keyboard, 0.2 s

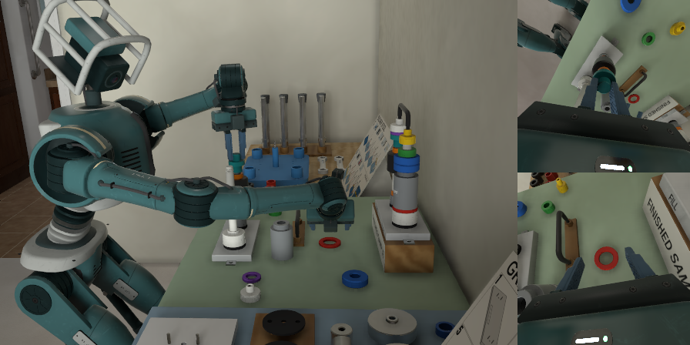R 156 533 1250, 8 67 74, 99 0 -11, 74. L -77 368 1368, 0 100 0, 95 0 31, 23. Base. Camera 596, -1 29 96, 100 5 0

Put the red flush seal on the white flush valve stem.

L> e1 x8
